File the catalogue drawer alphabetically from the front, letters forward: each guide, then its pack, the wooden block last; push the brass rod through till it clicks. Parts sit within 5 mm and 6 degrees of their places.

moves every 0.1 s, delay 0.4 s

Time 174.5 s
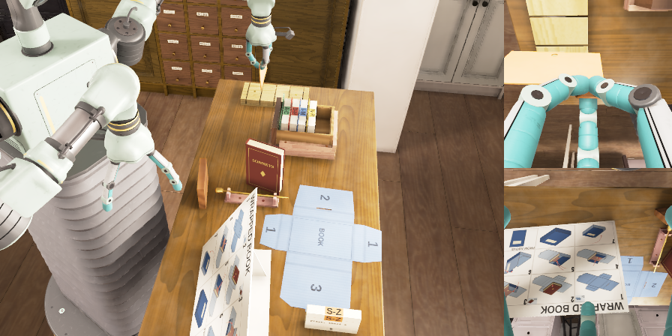C547 R438690420500600500562500579142t500418647i571541647m429541647e396650367 L505727586501600500536499407000t500508646i506498646m492496647e440656612

L541499447
L541499447500500500500
L540499448
L539499448
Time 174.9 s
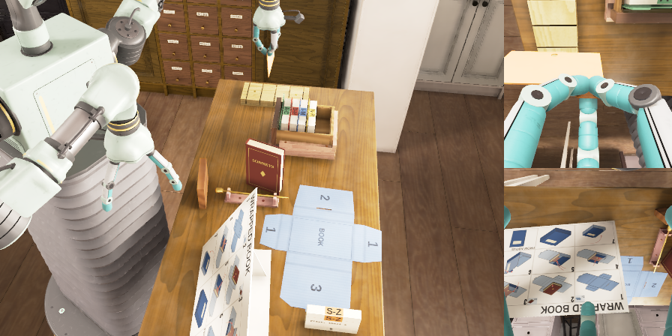C547 R439690419500600500562500579142t500418647i571541647m429541647e396650367 L514716575501600500536500407000t500508646i506498646m492496647e454657607

L539500448e557548448
L539500447e552532444
L539500447e545516443
L533510455e534505453
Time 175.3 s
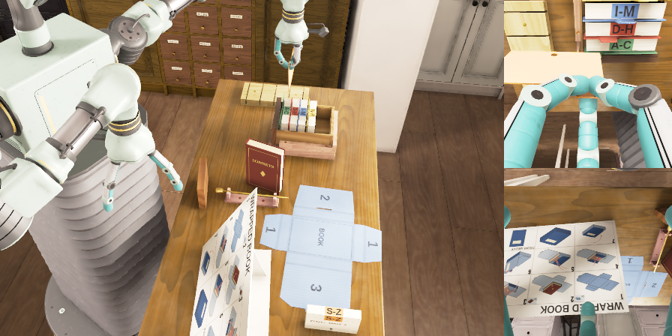C547 R439690420500600500562500579142t500418647i571541647m429541647e396650367 L530716556500600500536500407000t500508646i506498646m492496647e476670594

L525523466e522504466
L514530481e510507482
L505529492e503509493
L499519499
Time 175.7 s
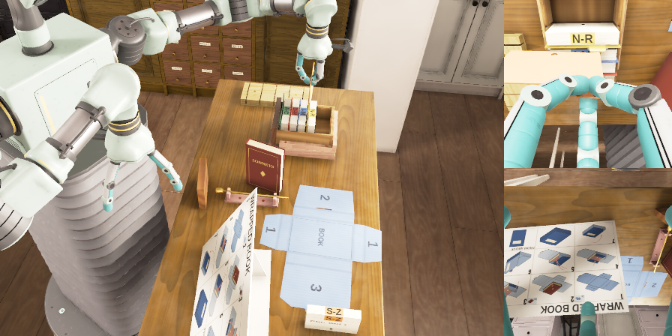C547 R439690420500600500562500579142t500418647i571541647m429541647e396650367 L545717537500600500536500407000t500508646i506498646m492496647e492679576

hold
L498500500
hold
hold
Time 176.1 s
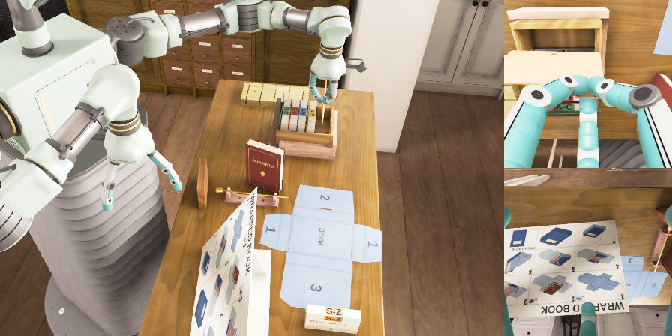C547 R439690419500600500562500579142t500418647i571541647m429541647e396650367 L550727530500600500536500407000t500508646i506498646m492496647e494681572

L495501500500499502500
L492503501501498504500
L490505502501497505500
L491505501501497505500
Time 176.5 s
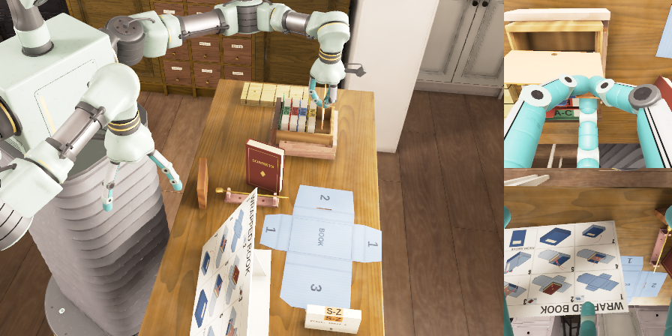C547 R439690419500600500562500579142t500418647i571541647m429541647e396650367 L550728530500600500536500407000t500508646i506498646m492496647e494681572

L493503501
L496501500
hold
hold
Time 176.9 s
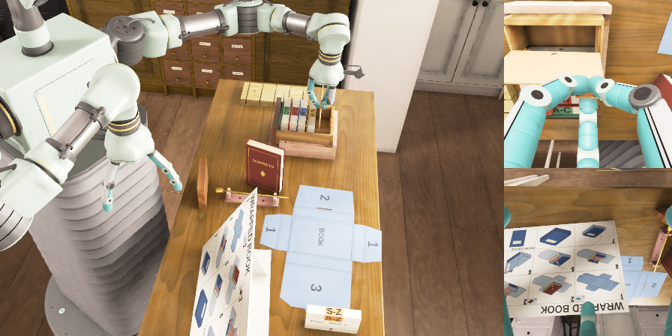C547 R439690420500600500562500579142t500418647i571541647m429541647e396650367 L548730531496600501538502408000t500508646i506498646m492496647e494682572

hold
L498501500
L498504500501500500500
L498507500
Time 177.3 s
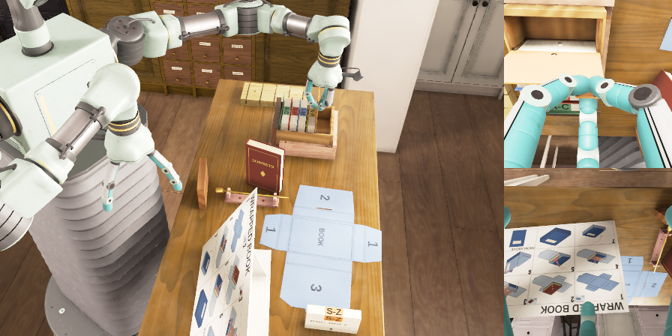C547 R439690420500600500562500579142t500418647i571541647m429541647e396650367 L547731531494600501539503408000t500508646i506498646m492496647e494682572

L498508499
L498512500
L498515500
L498519500
L499519500
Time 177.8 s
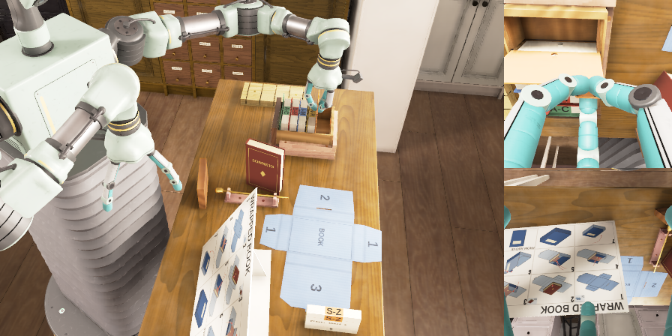C547 R439690419500600500562500579142t500418647i571541647m429541647e396650367 L547733531493600502539504408000t500508646i506498646m492496647e494683572

L499517500
L498513500
L498508500
hold
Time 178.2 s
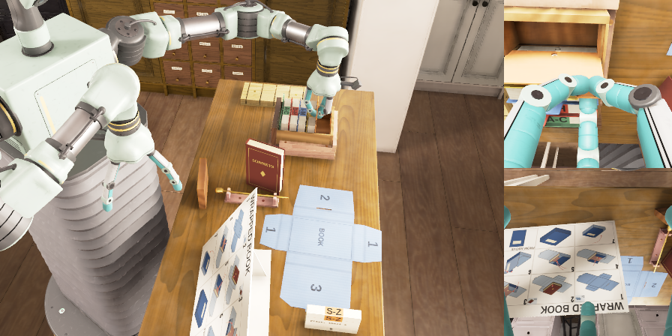C547 R439690420500600500562500579142t500418647i571541647m429541647e396650367 L547740531493600502539504408000t500508646i506498646m492496647e493686572

hold
hold
Lt500492495i488505493m513508492
Lt500497499i496502498m504503498
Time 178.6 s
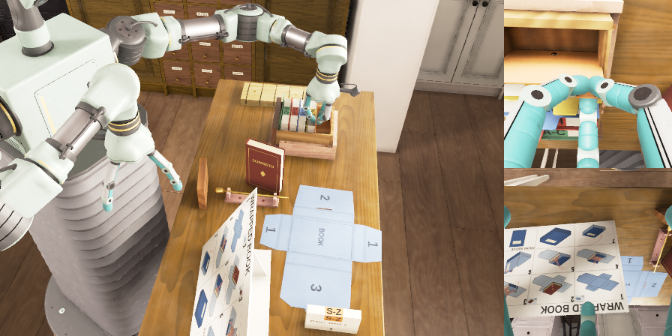C547 R439690420500600500562500579142t500418647i571541647m429541647e396650367 L547744531493600502539504408000t500508646i506498646m492496647e493687572

Lt500501500i501500500m499500500
Lt500502500i502499500m498499500
Lt500503500i503498500m498499500
Lt500504500i503498500m497498500
Lt500510500i509494500m492495499
Lt500508500m493496499
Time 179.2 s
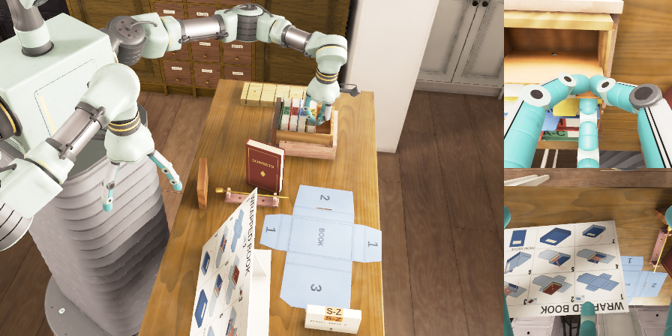C547 R439690419500600500562500579142t500418647i571541647m429541647e396650367 L547744531493600502539504408004t500510647i508497646m490495648e493687572

Li506495500m496497499
hold
hold
hold
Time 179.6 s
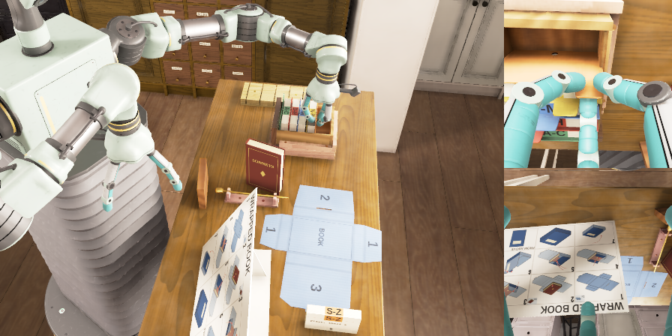C547 R439690419500600500562500579142t500418647i571541647m429541647e396650367 L547744531493600502539504408019t500518646i515493646m484491647e493687572

hold
L498492500
L498486500
L499478500
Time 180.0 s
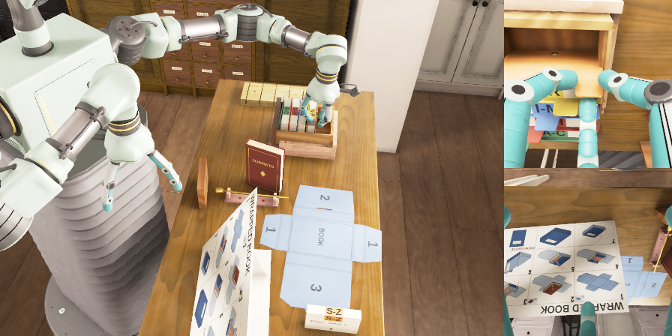C547 R439690420500600500562500579142t500418647i571541647m429541647e396650367 L547744531493600502539504408024t500520647i517490646m483490646e493687572

L498473500
L499471500
L498474500
L498483500
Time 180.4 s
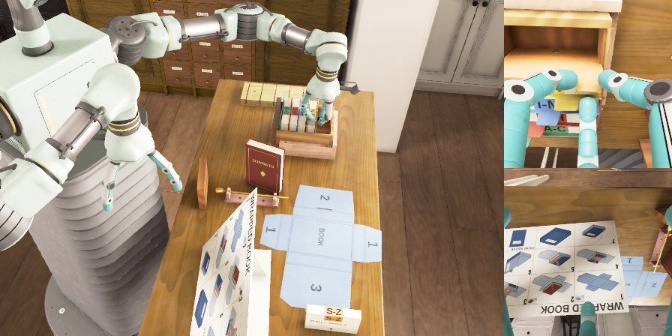C547 R439690420500600500562500579142t500418647i571541647m429541647e396650367 L547741531493600502539504408024t500520647i517490646m483490646e493686572

L498491499
hold
hold
hold
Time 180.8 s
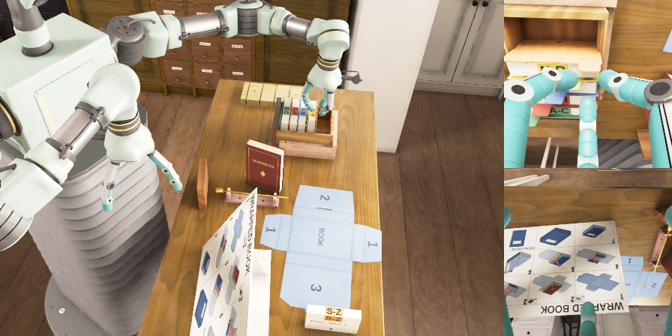C547 R439690419500600500562500579142t500418647i571541647m429541647e396650367 L547732531494600502539504408024t500520647i517490646m483490646e494682572

B500500499
B499501491
B497503476
B496505460
B494507446
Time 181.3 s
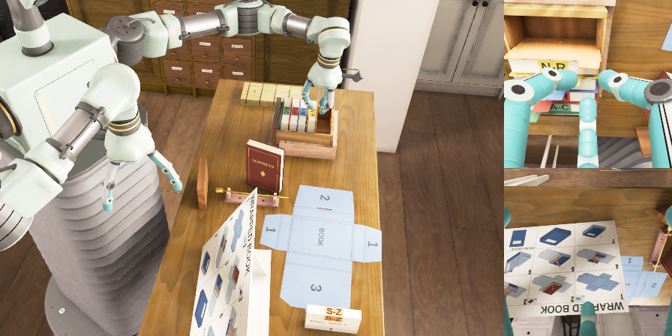C547 R439690419500600500562500579142t500418647i571541647m429541647e396650367 L547732531493600502539504408024t500520647i517490646m483490646e494682572

B493509437
B493509431
B493509431
L499499500 B493508435
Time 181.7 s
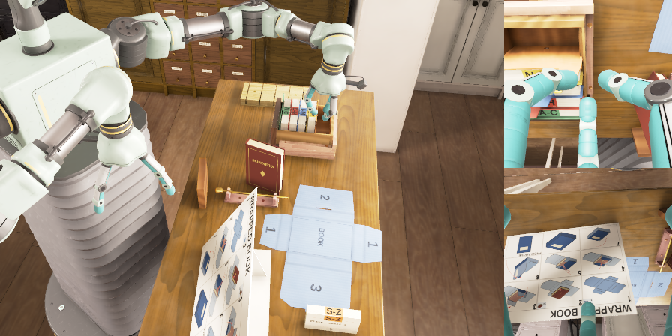C547 R432690416500600500568500573142t500418647i571541647m429541647e383650368 L549732518494600502531504405024t500520647i517490646m483490646e502682561

B494507444
B496506457
B497504473
B498502487
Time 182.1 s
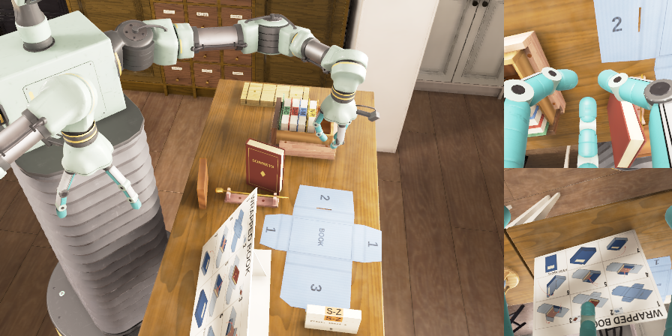C547 R417690411500600500582500558142t500418647i571541647m429541647e358650373 L552732487494600504512504401024t500520647i517490646m483490646e514682538

B499502488
B499506476
B498510459
B496513445
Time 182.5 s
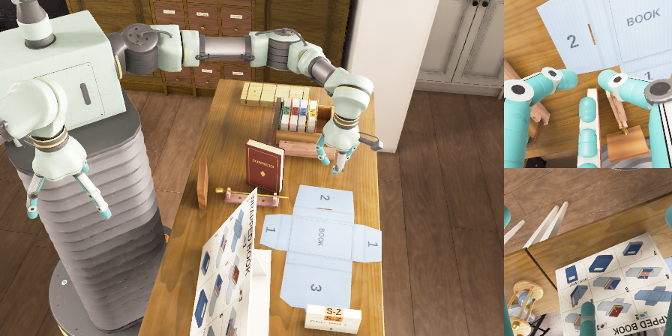C547 R408690409500600500588500548142t500418647i571541647m429541647e348650377 L550732470495600504500504400024t500520647i517490646m483490646e518682528

B496515436
B496517431
B496517431
B496515437
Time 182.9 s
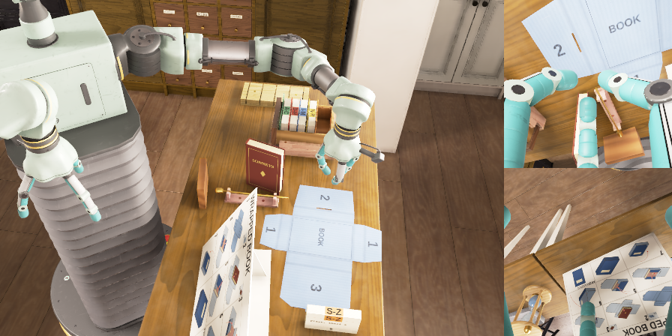C547 R402690409500600500591500540142t500418647i571541647m429541647e338650383 L549732456495600505491504400024t500520647i517490646m483490646e523682514

B497512447
B498509460
B498506476
hold
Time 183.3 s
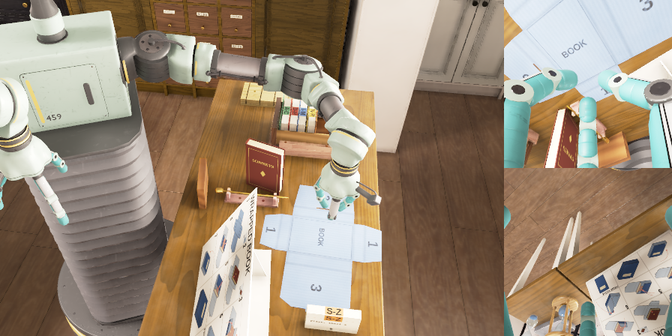C547 R389690410500600500598500521142t500418647i571541647m429541647e321650398 L543732427496600506472504404024t500520647i517490646m483490646e528682489

hold
hold
hold
hold
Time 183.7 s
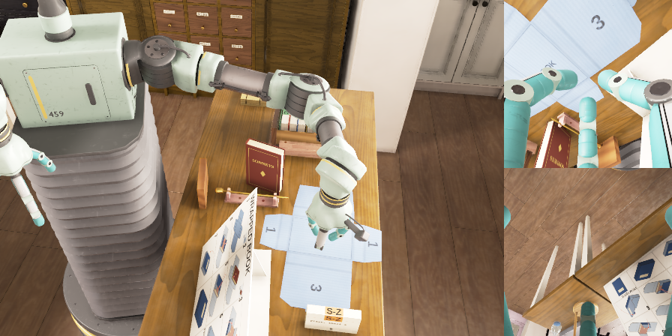C547 R382690411500600500599500511142t500418647i571541647m429541647e314650405 L537732412497600506462505408024t500520647i517490646m483490646e529682479

L500500490498499501500
L502501478495497501500
L503503462489494503500
L505506451484491503500
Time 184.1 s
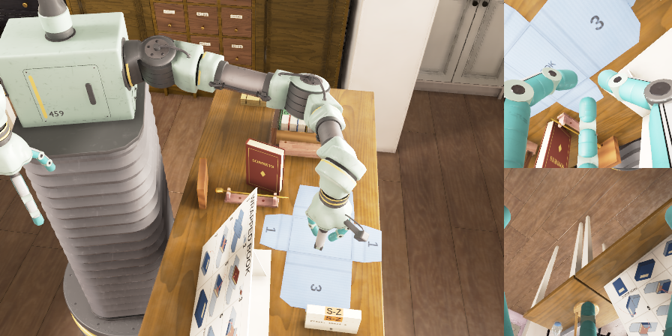C547 R382690412500600500599500511142t500418647i571541647m429541647e315650404 L537732413497600506462504408024t500520647i517490646m483490646e529682479

L505509444479489504500
L506512443477487504500
L506517445476487503500
L505523450478488502500t500505500i504498500m496498500
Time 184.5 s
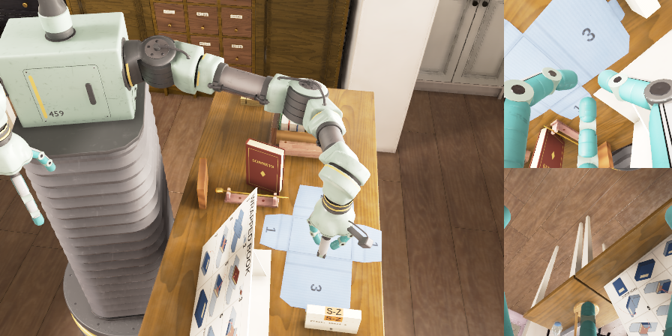C547 R382690412500600500599500511142t500418647i571541647m429541647e315650404 L538733404494600498467496406024t500520647i517490646m483490646e527685472

L503527464483491501500t500513500i511494500m489494500
L501526478488494500500t500504500i503498500m496498500
L500517491t500508500i508495500m492496500
L499507497t500513500i512493500m488493500
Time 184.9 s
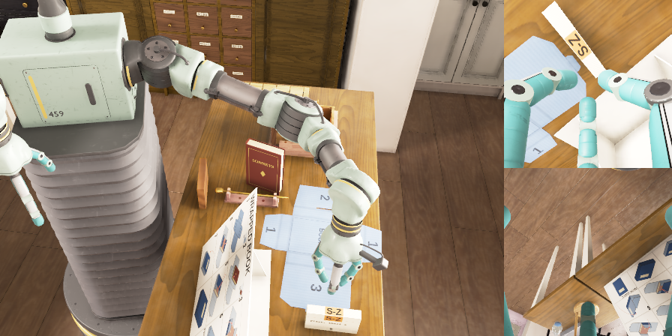C547 R382690411500600500599500511142t500418647i571541647m429541647e315650404 L541738382492595470481469407024t500520647i517490646m483490646e522693466

Lt500522500i519489500m481489500
Lt500525500i522487500m478487500
Lt500526500i524486500m476486500
Lt500526500i524486500m476486500
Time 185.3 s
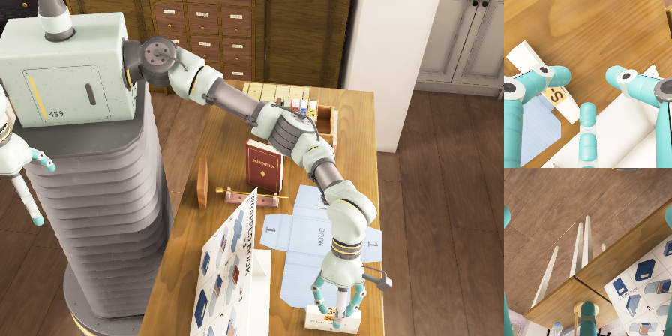C547 R382690411500600500599500511142t500418647i571541647m429541647e315650404 L542747374494590458488457410044t500530647i526485646m474485647e520699465

Lt500523500i524486499m476486499
Lt500525493i523487493m477487493
Lt500518493i516491493m485491493
Lt500510496
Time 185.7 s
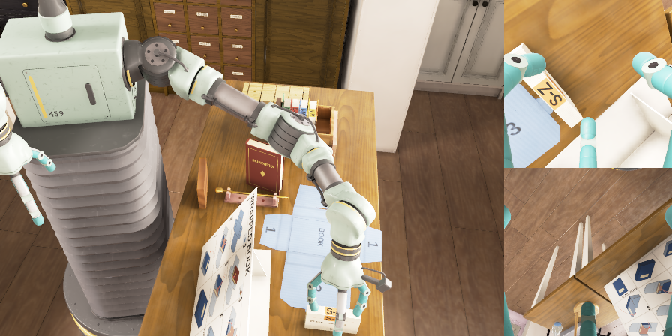C547 R382690412500600500599500511142t500418647i571541647m429541647e315650404 L542747373494590457488457411106t500562647i552470647m447470647e520699465

Lt500504498
Lt500502499m498499499
Lt500500499
hold
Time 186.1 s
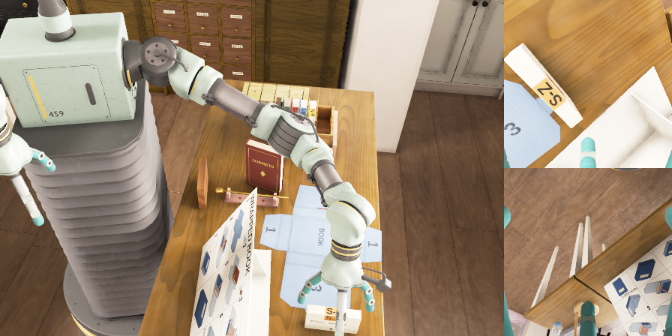C547 R382690412500600500599500511142t500418647i571541647m429541647e315650404 L541747373494590457488457411142t500591642i578455642m422455642e520699465

hold
hold
hold
L499506502499500500500
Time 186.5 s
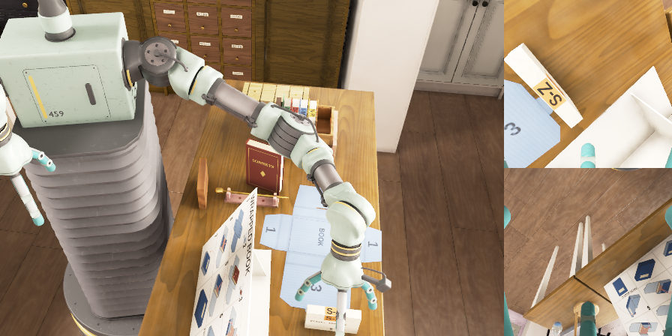C547 R382690412500600500599500511142t500418647i571541647m429541647e315650404 L542747373494590457488457411142t500592640i580454640m420454640e520699465

L499514502
L499519502e493514497
L499518501
L499515501
L498511501
L498506501
hold
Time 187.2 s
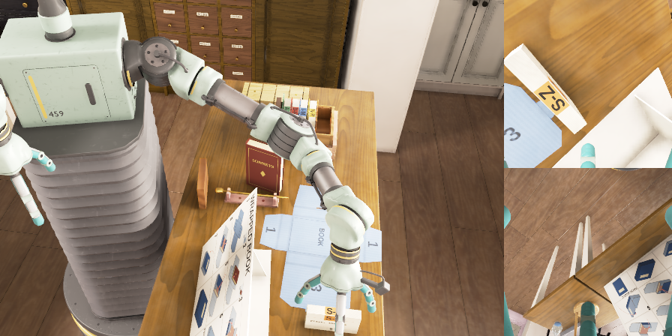C547 R382690412500600500599500511142t500418647i571541647m429541647e315650404 L542752374494590457488456411142t500592640i580454640m420454640e519703465

hold
Lt500496503i497502503m505503503
Lt500488506i490506506m511507506
Li489506506m511506506
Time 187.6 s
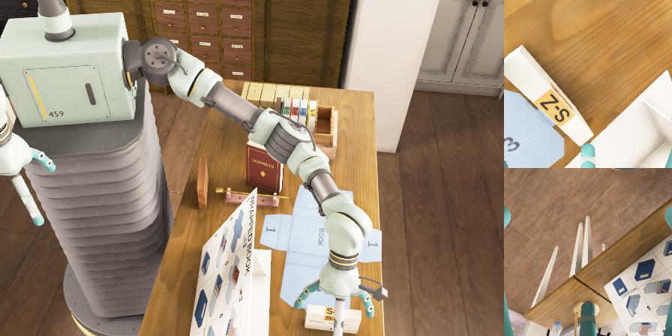C547 R382690412500600500599500511142t500418647i571541647m429541647e315650404 L541756374494590457488456411142t500592640i580454640m420454640e518705465

Lt500491504i489506504m509505504
Lt500495501i493504501m507504501
Lt500496500i495503500m505503500
Lt500496500i500499500m500499500
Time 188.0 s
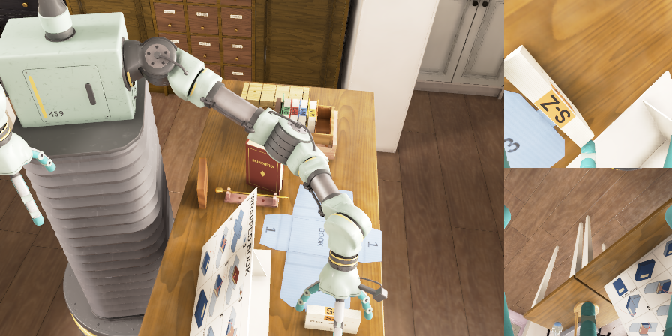C547 R382690412500600500599500511142t500418647i571541647m429541647e315650404 L542757374494590457488456411142t500583645i573458645m428459645e518705465

Lt500504500i493503503m506503503
Lt500498502i485508505m515508505
Lt500490503i476514504m524514504
Lt500487504i474514504m527513504
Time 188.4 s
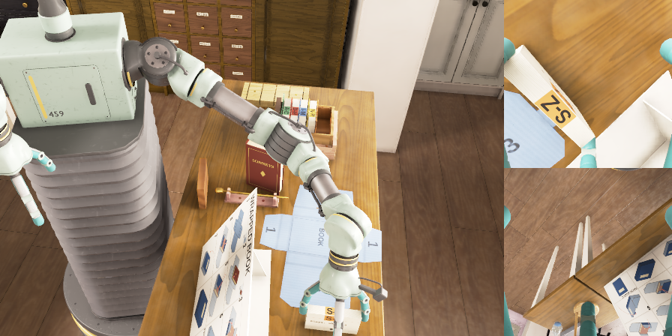C547 R382690411500600500599500511142t500418647i571541647m429541647e315650404 L542757374494590457488456411139t500576647i568461646m432461646e518705465

Lt500491502i474511503
Li474507503
Lt500499500i475505503m524506503
Lt500502500i477504503m523505503
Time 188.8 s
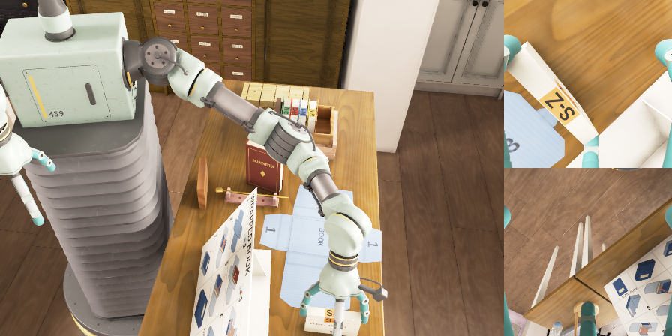C547 R382690412500600500599500511142t500418647i571541647m429541647e315650404 L542757374494590457488456411127t500569650i566469648m434469648e518705465

Lt500515496i501495499m499495499
Lt500509496i500494498m500494498
Li499493499m500493499
Lt500499499i497494499m503494499
Li495494500m505494500
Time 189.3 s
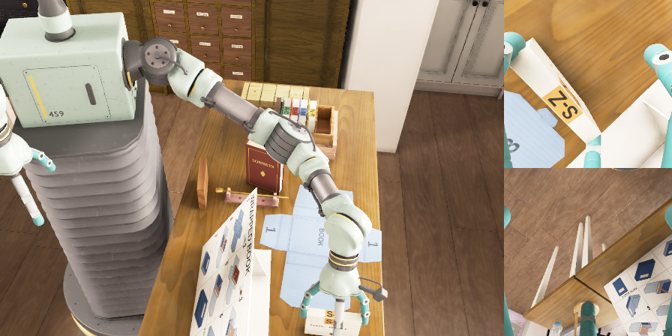C547 R382690412500600500599500511142t500418647i571541647m429541647e315650404 L542757374494590457488456411125t500567650i566471648m434471648e518705465

hold
Li494498501m505499501
Li494500502m506501501
L499497502i493502502m506502502
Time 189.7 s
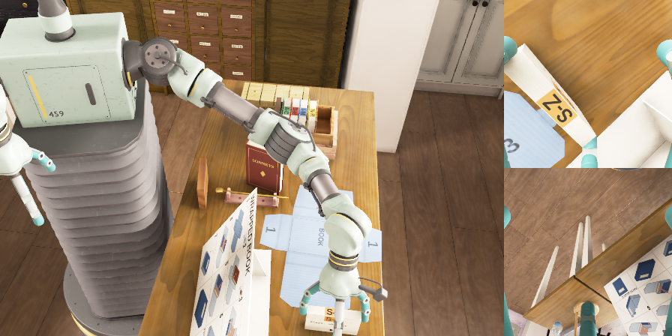C547 R382690412500600500599500511142t500418647i571541647m429541647e315650404 L542757374494590457488456411137t500574647i567462645m433461645e518705465

Lm507503502
Li492504503
L498498502i492504503m508504503
Li492504503m509504503
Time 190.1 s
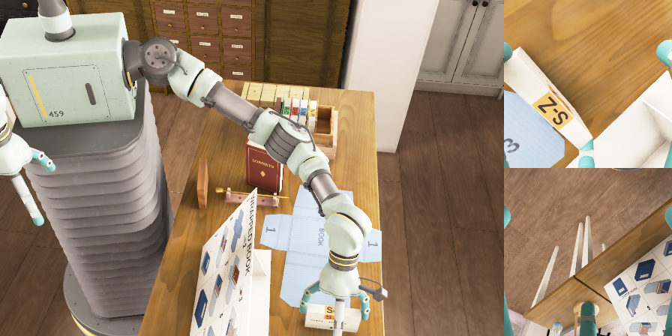C547 R382690412500600500599500511142t500418647i571541647m429541647e315650404 L542756374494590456488456411139t500574647i567458645m433459645e518705465

Li491504503m509504503
Lm510504503
L499491502i490504503
L499482503m511503503
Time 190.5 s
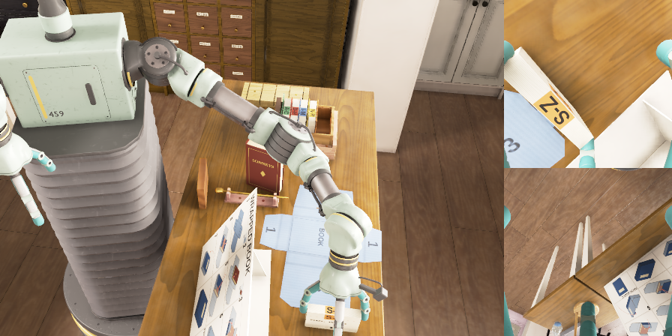C547 R382690411500600500599500511142t500418647i571541647m429541647e315650404 L542756374494590457488456411137t500574647i567461646m433461645e519705466

L503469509500501499500i489503503
L507458517500504499500i489503502m511503502
L514452528500507500500i488503502m512503502
L519451537500510500500
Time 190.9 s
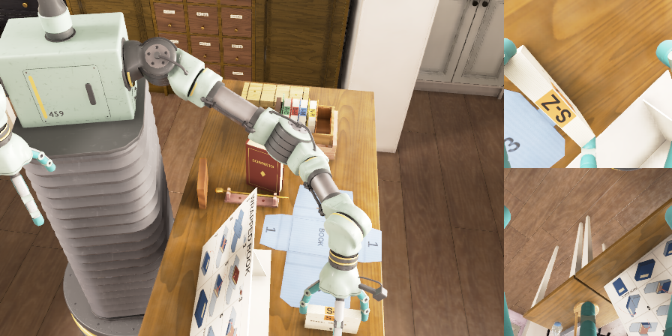C547 R382690411500600500599500511142t500418647i571541647m429541647e315650404 L542755374494590457488456411136t500574647i567463646m433463646e519704466

L520457539500510500500i488502502m513503503
L517464535500508500500i487502502m513502503
L510476524
Li486501503m514502503
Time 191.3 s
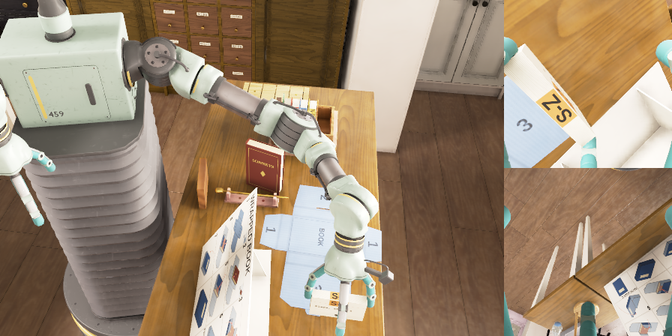C547 R382690411500600500599500511142t500418647i571541647m429541647e315650404 L545741380492590457483456412135t500574647i566464646m434463646e525695473

L500495504
Li486501503m515502503
Li485502503
Lm516503503
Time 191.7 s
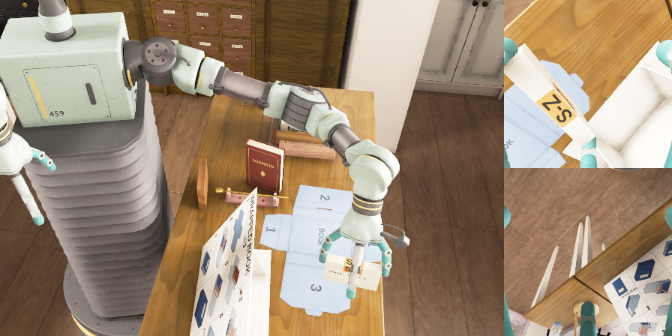C547 R382690412500600500599500511142t500418647i571541647m429541647e315650404 L551730391488590457475456414135t500574647i566464646m433463646e528689480

L498498502 B497500500
Li484502503 B491501499
L498497503500501500500m517503503 B482502498
Li483503503 B473504497
